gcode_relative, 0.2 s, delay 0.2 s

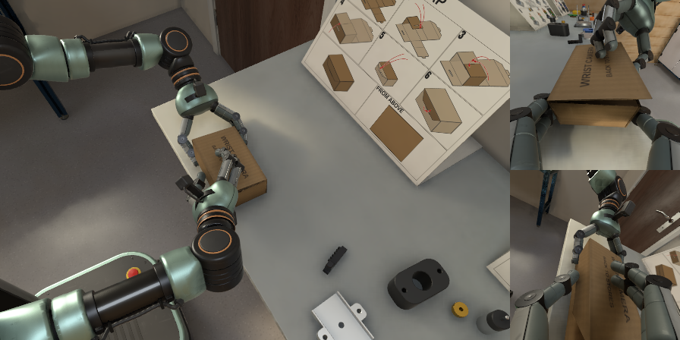R 441 -7 868, 30 86 -41, 82 -1 57, 45, tips 0 -31 145, 12 30 147, -12 31 147. L 479 56 825, 1 -88 -47, -100 -1 0, 88, tips 0 52 145, 12 -53 146, -12 -53 147. Base. Camera 340 -396 1500, 23 47 -85, 89 -46 -1

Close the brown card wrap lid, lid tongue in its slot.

T1 G91 G1 X-0.7 Y0.5 Z-2.8 A-0.1 B-1.2 C-0.4 S42.1
T2 G91 G1 X0.0 Y0.0 Z0.0 A0.0 B0.0 C0.0 S73.7
